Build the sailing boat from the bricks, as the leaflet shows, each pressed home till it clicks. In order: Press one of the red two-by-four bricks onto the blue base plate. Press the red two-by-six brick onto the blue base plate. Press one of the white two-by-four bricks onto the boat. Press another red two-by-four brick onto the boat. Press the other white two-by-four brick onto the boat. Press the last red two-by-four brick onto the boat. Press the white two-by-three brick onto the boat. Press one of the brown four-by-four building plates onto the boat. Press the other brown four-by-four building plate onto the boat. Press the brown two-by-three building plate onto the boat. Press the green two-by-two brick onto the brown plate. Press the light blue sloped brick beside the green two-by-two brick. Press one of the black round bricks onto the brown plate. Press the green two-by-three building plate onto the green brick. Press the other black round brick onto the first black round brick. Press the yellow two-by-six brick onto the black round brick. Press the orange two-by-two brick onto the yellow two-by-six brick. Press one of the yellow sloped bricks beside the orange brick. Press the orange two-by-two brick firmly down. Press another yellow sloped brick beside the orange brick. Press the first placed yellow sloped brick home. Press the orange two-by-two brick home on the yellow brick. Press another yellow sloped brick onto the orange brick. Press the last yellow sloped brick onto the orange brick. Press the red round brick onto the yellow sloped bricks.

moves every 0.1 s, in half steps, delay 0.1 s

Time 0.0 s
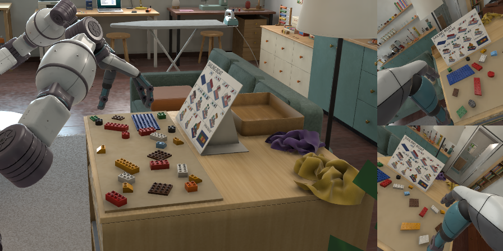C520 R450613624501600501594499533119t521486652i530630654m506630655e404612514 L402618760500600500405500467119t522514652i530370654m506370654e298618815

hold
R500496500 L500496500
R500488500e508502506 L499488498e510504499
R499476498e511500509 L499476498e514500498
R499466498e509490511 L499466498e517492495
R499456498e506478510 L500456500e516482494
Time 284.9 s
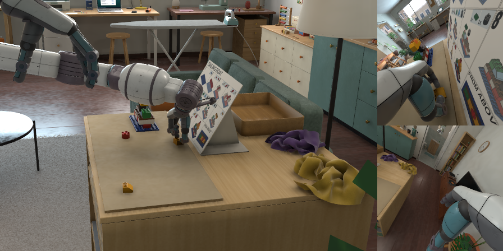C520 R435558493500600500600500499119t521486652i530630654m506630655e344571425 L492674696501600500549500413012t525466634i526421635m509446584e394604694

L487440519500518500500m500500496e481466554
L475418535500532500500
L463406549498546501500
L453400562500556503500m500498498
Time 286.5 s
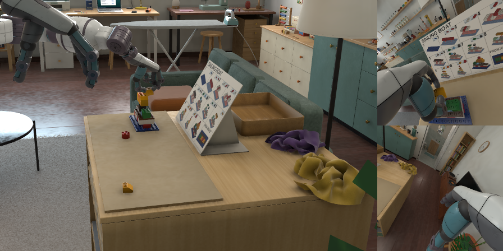C520 R434558493500600500600500499119t521486652i530630654m506630655e344571425 L458638743501600500413501451013t525467634i526421635m509444579e321579755

L468502549497544500500
L481500530496528498500
L492500518497514497500
L497500505499504498500
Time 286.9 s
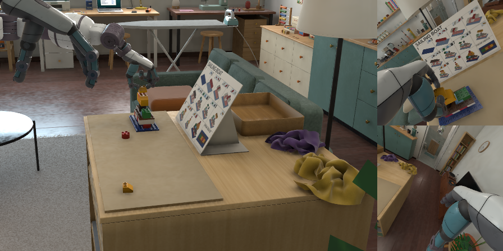C520 R435558493500600500600500499119t521486652i530630654m506630655e344571425 L453638750502600499404501471013t525467634i526421635m509444579e312577757

hold
hold
hold
L504506502500500503500
L505510503500500506500i503515494
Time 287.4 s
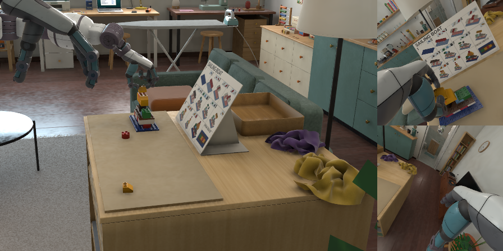C520 R435558493500600500600500499119t521486652i530630654m506630655e344571425 L453638750501600499404501471013t525467634i526421635m509444579e313577757

L507514502
L504514502500500503500
L501514502
L500510500
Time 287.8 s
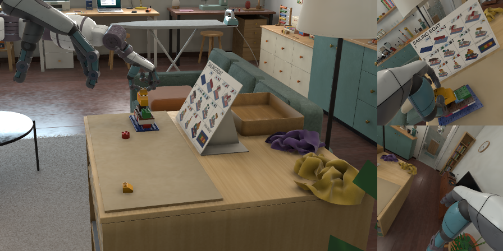C520 R435558493500600500600500499119t521486652i530630654m506630655e344571425 L454641750499600499404498471013t525466634i528421636m509444579e315578756

hold
L500506500
hold
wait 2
L500504503500494500500
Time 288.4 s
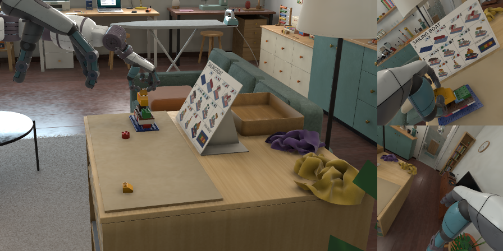C520 R435558492500600500600500499119t521486652i530630654m506630655e344571425 L454641750499600499404499471013t525466634i528421636m509444579e315578756

L498502504500492500500
L497500503500494500500
L497502500
hold
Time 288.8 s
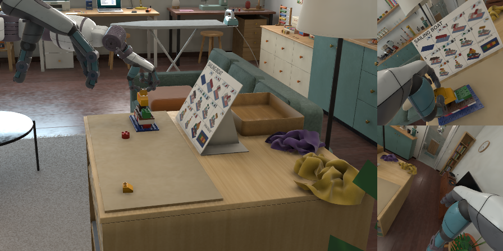C520 R435558493500600500600500499119t521486652i530630654m506630655e344571425 L454641750499600499405499468013t525466634i528421636m509444579e314578756

L500500500
L503502500
hold
hold
L499500498
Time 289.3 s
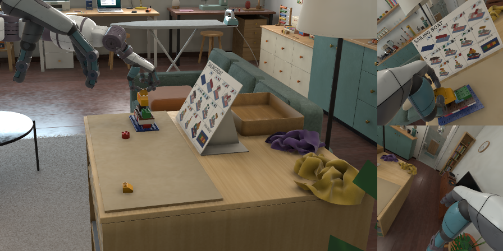C520 R435558493500600500600500499119t521486652i530630654m506630655e344571425 L454641750499600499405499468013t525466634i528421636m509444579e315578756

hold
L500502500
L498504501
L498508501
L498514501
L498520504
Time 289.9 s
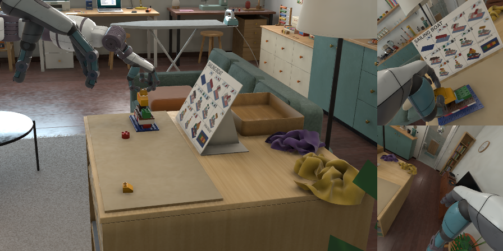C520 R435558492500600500600500499119t521486652i530630654m506630655e344571425 L454641750499600499405499468013t525466634i528421636m509444579e315578756

L497524505500500500500
L497526505
hold
hold
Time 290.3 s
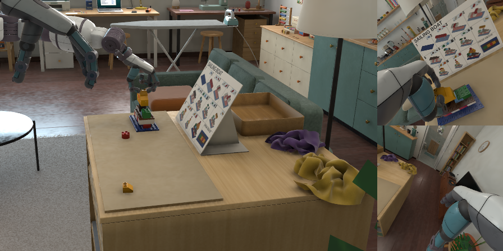C520 R434558492500600500600500499119t521486652i530630654m506630655e344571425 L454643750500600499405500468013t525466633i528420636m509444579e314578756

L498512504
L500506503
L500504503
hold
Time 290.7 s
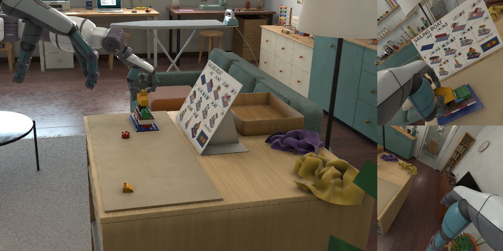C520 R435558492500600500600500499119t521486652i530630654m506630655e344571425 L454643750499600499405499468013t525466633i528421636m509444579e314578756

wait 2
L500504503t502489496i501512495
Lt501496498i500504498
L498502501t500501500i500499500
hold
L501498502t500502500i500499500
L501492502i500499500
L502476499t500504500i500497500
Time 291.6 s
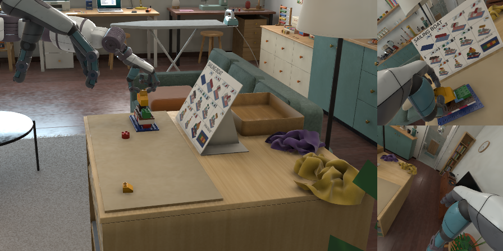C520 R435558493500600500600500499119t521486652i530630654m506630655e344571425 L454642751499600499405499468015t525467633i528419636m509444579e314578756

L499464493500502500500t500506500i499492499m500501504
L500462473500508500500t499505500i498493499m500500507
L501468449500516500500t499501500m500500507
L503482415500528500500i498499500m500500508e510492499
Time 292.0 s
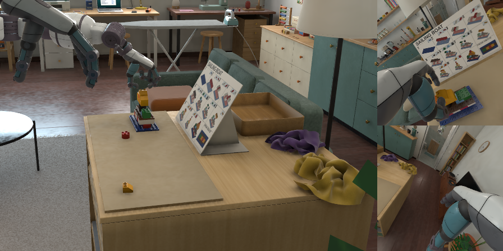C520 R435558493500600500600500499119t521486652i530630654m506630655e344571425 L454636747499600499404499471024t525473633i526412635m509445584e314577756

L503494391500536500500m500501506
L504500371500542500500m500501505
L503500364498544501500
L503502361498546501500m500500502
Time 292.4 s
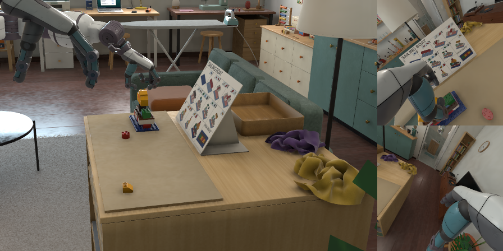C520 R435558493500600500600500499119t521486652i530630654m506630655e344571425 L454634725500600500400500495023t524472633i525411635m509446591e318577756

L503500361498546501500
L502502360498546501500e549508486
L504502359497546500500e555506484
L505500360497546500500
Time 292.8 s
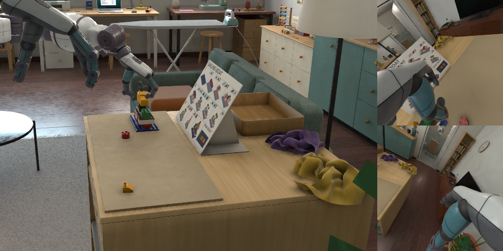C520 R435558493500600500600500499119t521486652i530630654m506630655e344571425 L454634698499600500404499527023t524472633i525411635m509446593e327579753

L503502361498546501500
L503500361498546501500
L503502361498546501500e579512466
L503502361497546500500
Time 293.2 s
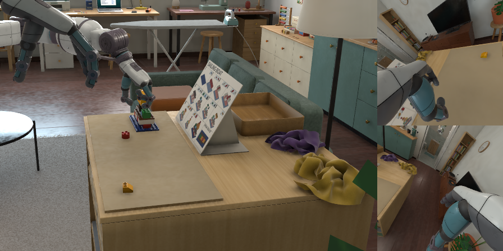C520 R435558493500600500600500499119t521486652i530630654m506630655e344571425 L455634670499600501417499556023t524472633i525411635m509446593e341582748

L503502361499546498500
L503510361498546501500
L503522361498546501500e590520442
L503546361498546501500e589528435
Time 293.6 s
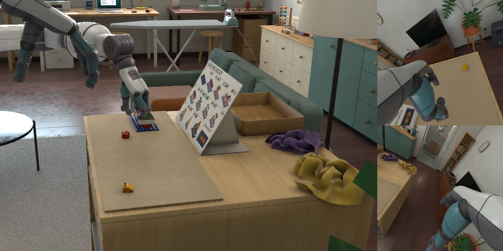C520 R435558493500600500600500499119t521486652i530630654m506630655e344571425 L455635643499600501439499579023t524472633i525411635m509446593e358586738

L502568363499546498500e586540428
L500588364500544500500e583552419
L501594371500542500500e578554416
L502586390498536501500e566552421
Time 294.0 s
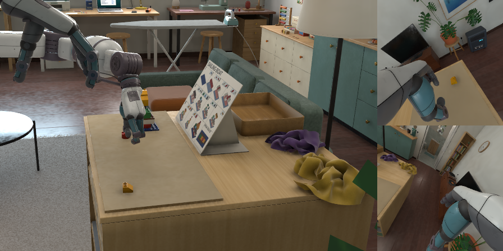C520 R435558493500600500600500499119t521486652i530630654m506630655e344571425 L455649615500600501466499594023t524472633i525411635m509446593e376594722

L501570414499528498500e547544435
L501544446499518498500e527528458
L499524472499510498500
hold
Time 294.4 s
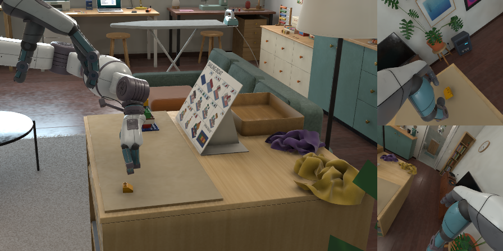C520 R435558492500600500600500499119t521486652i530630654m506630655e344571425 L456662600500600500484499599023t524472633i525411635m509446593e383601712

hold
hold
hold
L500506497
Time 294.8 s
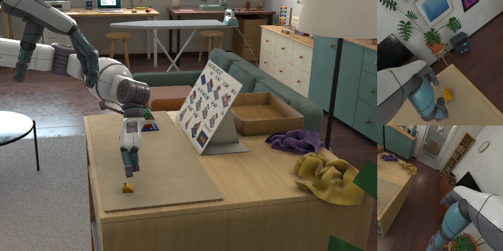C520 R435558493500600500600500499119t521486652i530630654m506630655e344571425 L455662599500600500484500599023t524472633i525411635m509446593e383601712

L498512494
L494526490500502500500
L494538487
L495546488500502500500
